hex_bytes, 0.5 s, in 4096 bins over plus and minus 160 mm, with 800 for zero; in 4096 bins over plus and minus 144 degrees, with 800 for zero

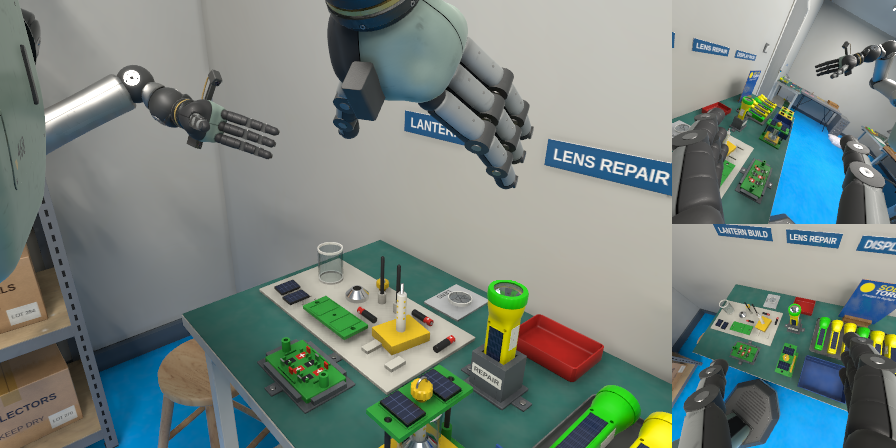R 73 102 411, 32 73 60, 86 3 -51, 126, tips 0 -75 145, 23 74 147, 0 74 147, -23 74 147. L -179 204 859, 72 10 -69, -61 -38 -70, 126, tips 0 76 145, 23 -74 147, 0 -74 147, -23 -74 147. Base. Camera 587, -1 41 91, 100 2 0

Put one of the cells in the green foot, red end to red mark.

8057F98038008008000008008008008008008008008008008008008007FF7FC7F98008008000008008008008008008008008008008008008006F3B95712
